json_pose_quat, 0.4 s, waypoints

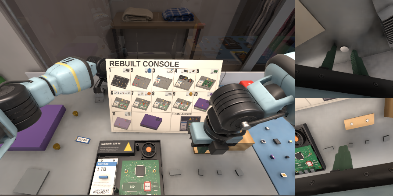R 322 -168 113, 0 0 -100, 2 -100 0, 0. L 691 152 15, 27 -26 -93, 70 71 0, 35. Base. Head 0 47. Camera 161 0 522, 68 0 -74, 0 -100 0
{"right": {"position": [0.322, -0.168, 0.113], "rotation": [0.001, 1.000, 0.012, 0.002], "gripper": 0.000}, "left": {"position": [0.691, 0.152, 0.015], "rotation": [0.176, 0.374, 0.908, -0.072], "gripper": 0.035}, "base": [0.000, 0.000, 0.000], "head": [0.001, 0.829]}

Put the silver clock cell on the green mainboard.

{"right": {"position": [0.323, -0.168, 0.112], "gripper": 0.002}, "left": {"rotation": [0.175, 0.374, 0.908, -0.072], "gripper": 0.030}}
